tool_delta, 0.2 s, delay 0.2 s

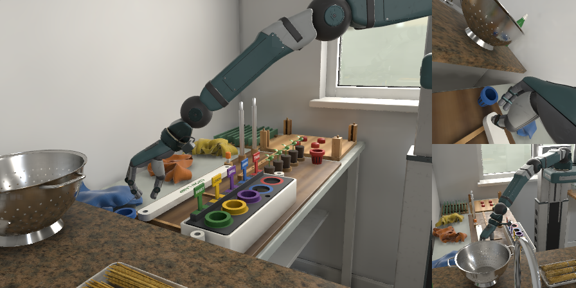R -186 333 805, -11 99 0, -99 -11 2, 21, tips 15 29 125, 21 65 126, 4 65 125. Base. Camera 427, -1 26 97, 100 4 0

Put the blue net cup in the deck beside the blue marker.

R499499499500500500500t500500500i500500500m500500500 B542500500
